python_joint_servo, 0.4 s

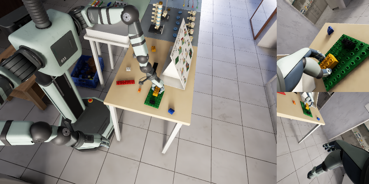R joints 127 76 44 119 40 1 -85, 453 -292 151, 0 0 -100, 82 57 0, 81, tips 13 -10 103, 18 89 104, 3 90 105, -11 90 102. L joints 110 9 14 92 15 18 -4, 576 200 26, -2 1 -100, -100 -9 2, 26, tips 13 -19 104, 20 -58 105, 5 -58 105, -8 -36 47. Torso joints 743. Base. Camera 708 -436 908, -22 53 -82, 91 42 3
right.servo_j([2.223, 1.325, 0.762, 2.070, 0.705, 0.015, -1.482])
right.gripper.move(0.081)
right.move_thumb(0.013, -0.010, 0.103)
right.move_index(0.018, 0.089, 0.104)
right.move_middle(0.003, 0.090, 0.105)
right.move_ring(-0.011, 0.090, 0.102)
left.servo_j([1.913, 0.155, 0.242, 1.598, 0.259, 0.319, -0.072])
left.gripper.move(0.026)
left.move_thumb(0.013, -0.019, 0.104)
left.move_index(0.020, -0.058, 0.105)
left.move_middle(0.005, -0.058, 0.105)
left.move_ring(-0.008, -0.036, 0.047)
torso.move(0.743)
base.move(0.000, 0.000, 0.000)

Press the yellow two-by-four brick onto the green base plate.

right.servo_j([2.218, 1.315, 0.762, 2.063, 0.700, 0.012, -1.479])
left.servo_j([1.878, 0.150, 0.240, 1.565, 0.251, 0.322, -0.075])
left.gripper.move(0.011)
left.move_thumb(0.018, -0.056, 0.088)
left.move_index(0.017, -0.039, 0.099)
left.move_middle(0.004, -0.040, 0.098)
left.move_ring(-0.008, -0.036, 0.048)
